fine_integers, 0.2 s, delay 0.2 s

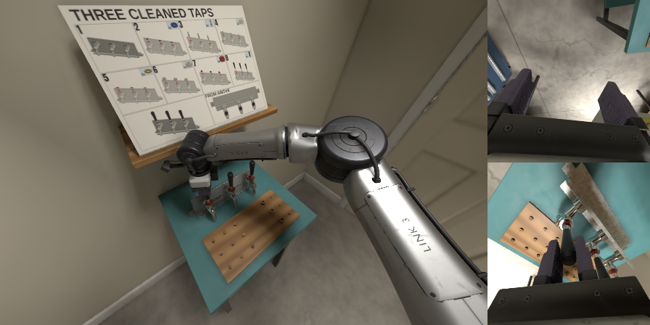R 587 -11 994, 6 2 -100, 97 -22 6, 21. L 356 353 1175, 0 0 -100, 0 -100 0, 94. Base. Head -19 44. Camera 238 -26 1425, 68 -23 -69, -32 -95 0
58650,-1096,99422,24352,19445,961,2069,35633,35349,117506,-31410,-21,-5,9400,0,0,0,-3287,7669

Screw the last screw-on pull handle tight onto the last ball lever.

58731,-1125,99421,24287,19401,1028,3569,35647,35315,117494,-31414,-21,-7,9400,-2,11,-3,-3285,7669
